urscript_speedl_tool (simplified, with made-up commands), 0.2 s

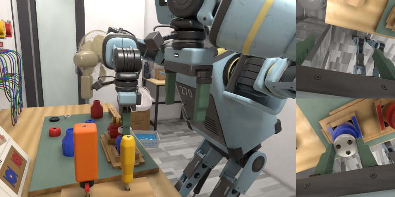R -59 260 620, 0 100 0, -19 0 98, 42. L 80 127 432, 1 100 0, -37 0 93, 110. Base. Camera 383, 1 25 97, 100 -5 0

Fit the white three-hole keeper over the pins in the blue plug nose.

right: speedl(in_tool([-0.001, -0.002, 0.050, 0.00, 0.00, 0.00]), a=5)
right: rq_move(181)
left: speedl(in_tool([0.000, 0.000, 0.000, 0.00, 0.00, 0.00]), a=5)
left: rq_move(0)
set_base([0.000, 0.000, 0.00])
